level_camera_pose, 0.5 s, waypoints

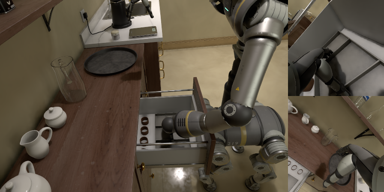R -45 263 868, 0 100 0, -100 0 3, 81, tips 13 -10 103, 18 89 104, 3 90 105, -11 90 102, -24 88 86. L 60 844 702, 0 100 0, -3 0 -100, 81, tips 12 24 95, 18 -102 96, 3 -101 99, -11 -101 95, -24 -98 78. Camera 860, -7 63 78, 99 11 0
R489566467500600500400500503081t500500500i500500500m500500500r500500500l500500500 L515711425500600500497500400081t500500500i500500500m500500500r500500500l500500500

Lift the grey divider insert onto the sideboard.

Lt501476509i500516506m500510504r500509506l500508506
